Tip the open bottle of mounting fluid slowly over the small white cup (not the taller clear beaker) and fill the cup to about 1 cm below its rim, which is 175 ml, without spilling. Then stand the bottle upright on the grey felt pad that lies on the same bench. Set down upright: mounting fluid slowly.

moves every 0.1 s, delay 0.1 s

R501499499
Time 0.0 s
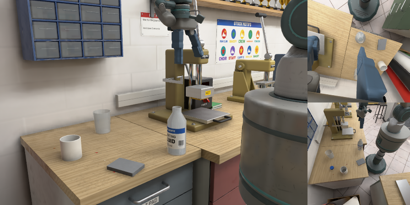C513 R517516470500600501423500436090e569390418

R502500500499501500500
R503501500498502501500
R505504501496505502500
R508507501493508503500
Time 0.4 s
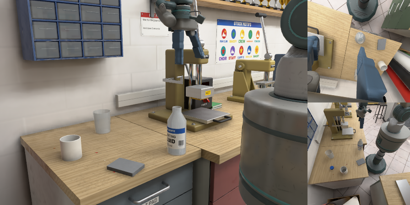C513 R517517470499600498422498438090e568390419

R511510502491510504500
R512512503489512504500
R512514503488513504500
R511514503488514505500
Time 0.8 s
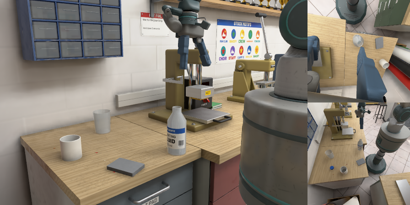C513 R522522471492598484413485453090e568392425

R511513502488514505500
R511513502489514505500
R510513502489513504500
R509514502488513504500
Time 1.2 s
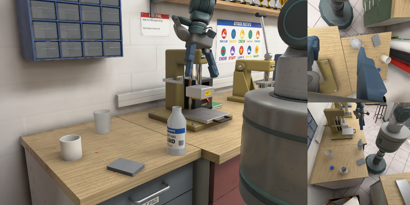C513 R526528473479593470407472476090e568395436

R507514503488514505500
R507514502488514505500
R507513501488513505500
R506513502488513504500
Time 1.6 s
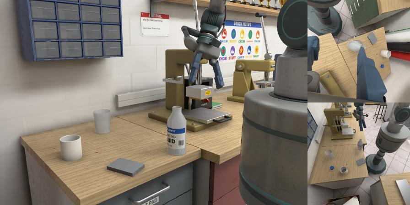C513 R530535474465585459407462501090e569401448

R506514502488514504500
R505514501488514505500
R504513501489514505500
R503513501489513504500
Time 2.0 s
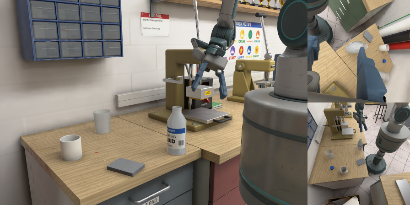C513 R532541475450573454413458527090e573408461

R503514501488513504500
R502514502488514505500
R502514502488514505500
R501514501488514505500
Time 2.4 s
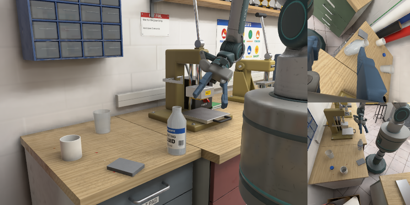C513 R533548477436561453424459551090e578418473

R500514500488514504500
R500514501489513504500
R500514501489513505500
R499515501488514505500
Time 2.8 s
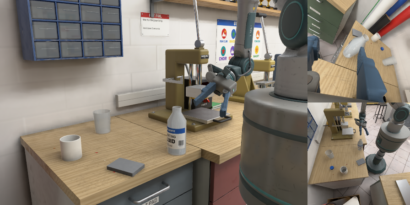C513 R533554478423548458439466572090e583430483

R499515501488514504500
R498514501488514504500
R498514501488514505500
R497515501489514505500
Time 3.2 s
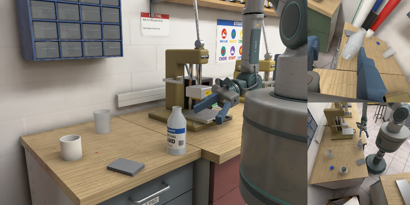C513 R533561479412534467458477588090e589443491

R497515501489514505500
R496515500488513504500
R497514500489512504500
R497512500491511504500
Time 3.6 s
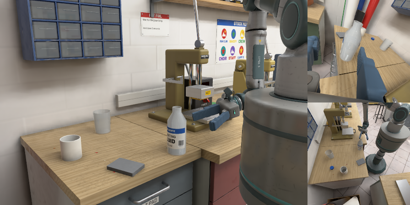C513 R531568480405523480478491597090e593457497

R497509500493509503500
R498506500495506501500
R499503499
R500501499499501500500
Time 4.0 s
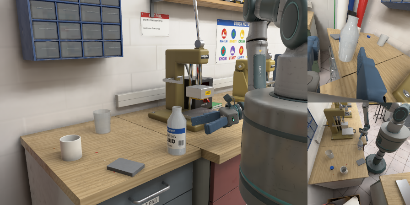C513 R530572480402518489489500599090e595467499

hold
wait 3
R500498498
R499497497
hold
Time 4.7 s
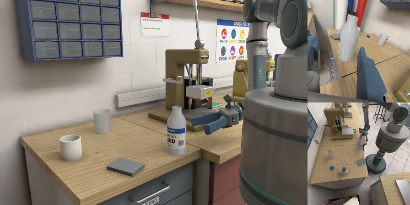C513 R531572480402517490490501599090e595468499

hold
hold
R495502498
R488505497
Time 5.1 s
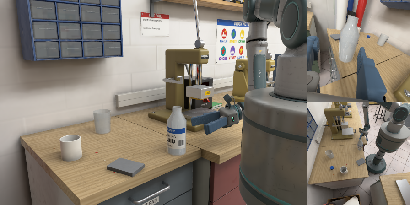C513 R530572480402518490490500599090e595467499

R477509497
R469511496
R467510495
R469507495
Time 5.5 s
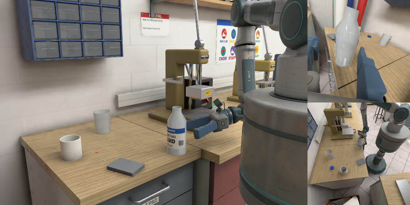C513 R519577479402517489489501599090e584471500

R474504495
R479502494
R486500493
R491499492
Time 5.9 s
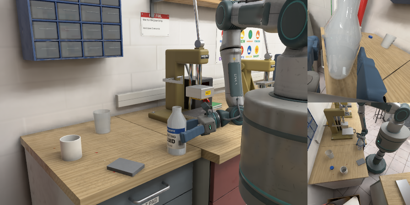C513 R509579477402517490489501599090e570474499

R496499494
hold
hold
R500499499501500500460
R500499499501500500460
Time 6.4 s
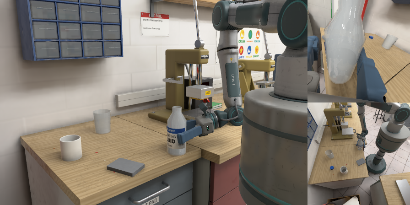C513 R507579476402517490490500599090e567475499

R500499498500500500460
R500499498500500500460
R500499499500500500490
R500499499500500500490
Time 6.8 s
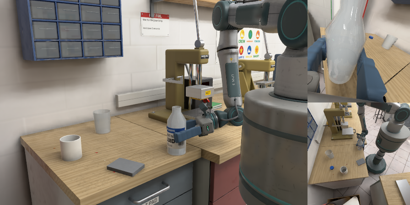C513 R507579476402517490490500599073e567475499

R500499499500500500490
hold
hold
hold
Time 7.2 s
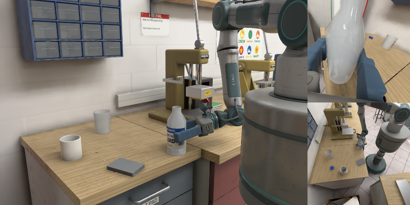C513 R507579476402517490490500599073e567475499

hold
R498494498499501499500
R495489497497501498500
R491486494494501496500
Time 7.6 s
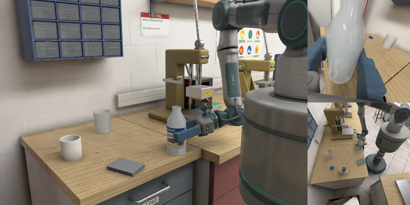C513 R507578476402518490490500600073e567474498

R487486492491501494500
R480489489489501491500
R475492487487501490500
R471495484486502490500
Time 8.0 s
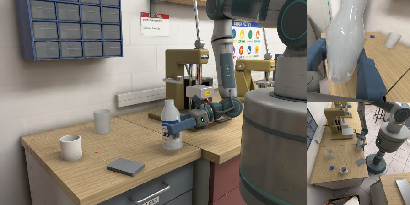C513 R501573473404525490493514599073e559464494

R469497482485502490500
R466500482485502490500
R464502481486501490500
R462503479486501490500
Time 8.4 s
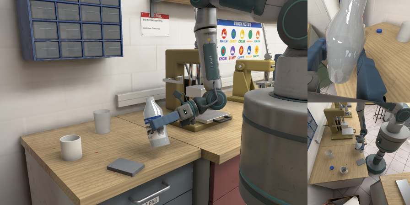C513 R487572467408536486499536593073e542455485

R462504478485501490500
R462506478485501490500
R461506478485502491500
R461506478486502491500
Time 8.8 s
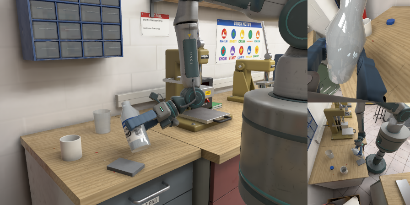C513 R470575458413545478507555583073e526452472

R462507478486501491500
R465507479486501491500
R469506481487501492500
R472505483488501493500
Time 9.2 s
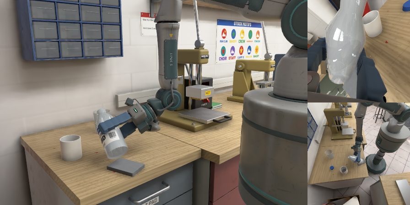C513 R452579449419550470517570569073e514452461

R475505485489501494500
R478504486490501494500
R481503488491501495500
R484502489492501495500
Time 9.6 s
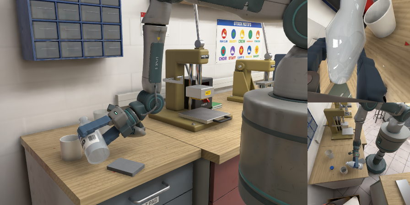C513 R440582442423552463526578556073e508456454

R486502490492501496500
R489500492494500497500
R492500495495500498500
R497499497
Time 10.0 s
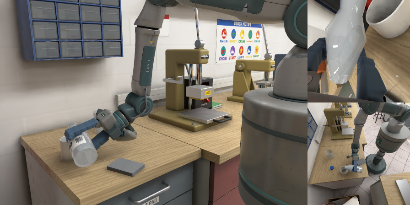C513 R433583438426552457531582547073e504459451

hold
hold
hold
hold
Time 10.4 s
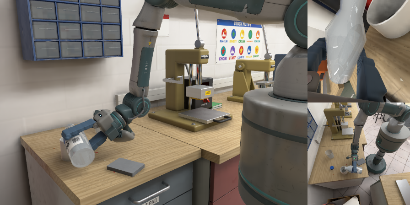C513 R432584437427552456532583545073e504459450

hold
R502498501
R503497501
R503497501
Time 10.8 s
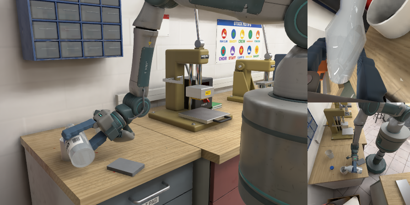C513 R432584437427552456532583545073e504459450

hold
hold
hold
hold
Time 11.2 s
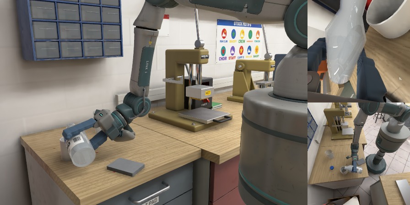C513 R432584438427552456532583545073e504459451

R501498500499500499500
R501497500498500499500
R501497500497500499500
R501497500497500498500
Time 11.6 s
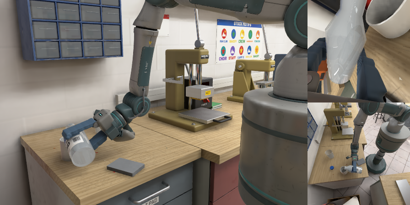C513 R432584438427552456533583544073e504459451

R500496500496500498500
R500495500496500498500
R501496500495500498500
R502495499495500497500
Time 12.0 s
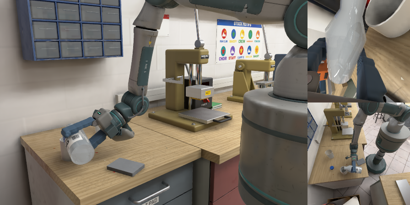C513 R432583438429552453535585540073e504459451

R502495499495500498500
R501495499496500498500
R502497498497500498500
R502496498498500499500
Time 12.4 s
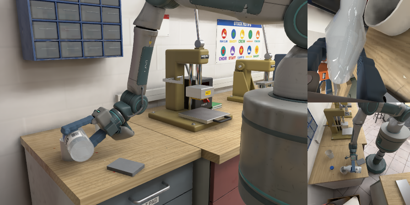C513 R432582437431551449539586534073e505460452

R502496499498500499500
R502496500498500499500
R502496500498500499500
R501497499498500500500
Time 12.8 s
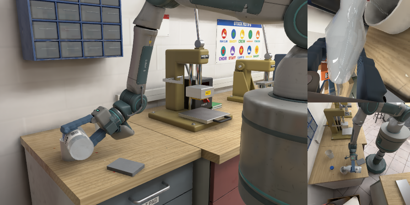C513 R432581437432551448540586531073e505459452

R501497499498500500500
R502497499498500499500
hold
R502497499499500500500
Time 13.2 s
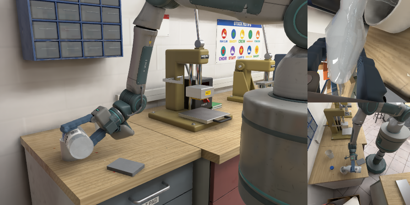C513 R432581437432550446541586529073e505459452

R502497499498500499500
R502497500498500499500
R501496500
R502496499498500500500
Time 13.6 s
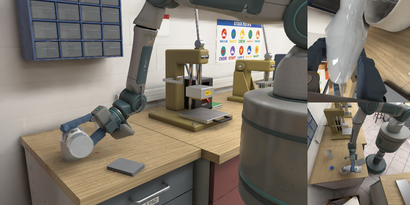C513 R432580436433550445543586527073e505459453

R502497499498500499500
R502497500498500499500
hold
R501496500499500499500
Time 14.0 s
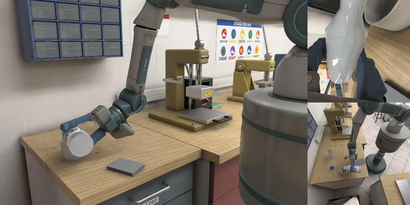C513 R432580436433549444544587525073e505459453

R501496499498500499500
hold
R502497500498500500500
hold
